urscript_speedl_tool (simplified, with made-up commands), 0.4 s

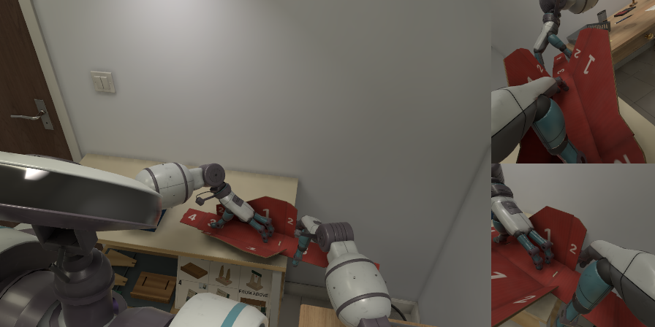R 169 1061 896, -34 93 9, 14 -4 99, 119, tips 21 -14 152, 30 130 154, 6 130 154. L -22 1095 972, -1 100 -8, -96 2 29, 119, tips 23 44 130, 34 -154 135, 5 -162 130. Base. Camera 1913, 0 62 78, 100 0 0

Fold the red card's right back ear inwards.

right: speedl(in_tool([0.045, -0.039, 0.007, 0.00, -0.01, 0.00]), a=5)
right: rq_move(0)
right: set_thumb([0.000, 0.000, 0.000])
right: set_index([0.000, 0.000, 0.000])
right: set_middle([0.000, 0.000, 0.000])
left: speedl(in_tool([0.005, -0.001, -0.001, -0.01, 0.19, 0.00]), a=5)
left: rq_move(0)
left: set_thumb([-0.003, -0.001, 0.001])
left: set_index([-0.002, -0.013, -0.006])
left: set_middle([0.000, 0.006, 0.003])
set_base([0.000, 0.000, 0.000])
